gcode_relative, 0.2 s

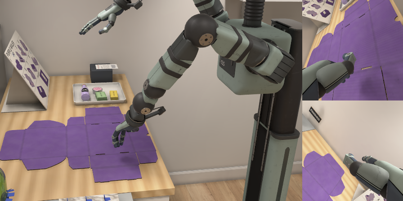R 557 -72 1197, 0 0 -100, 100 0 0, 46, tips 56 66 71, 23 120 81, 4 128 86, -15 122 82. L 502 110 862, -10 10 -99, -59 79 14, 0, tips 45 -74 61, 18 -86 105, 3 -87 105, -10 -85 102. Base. Camera 701 1270 1530, -21 -90 -39, -98 21 3

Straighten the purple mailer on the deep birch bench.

T1 G91 G1 X0.0 Y0.0 Z0.0 A0.0 B0.0 C0.0 S45.9
T2 G91 G1 X14.8 Y-24.5 Z-3.6 A-2.3 B-1.8 C-2.2 S0.6
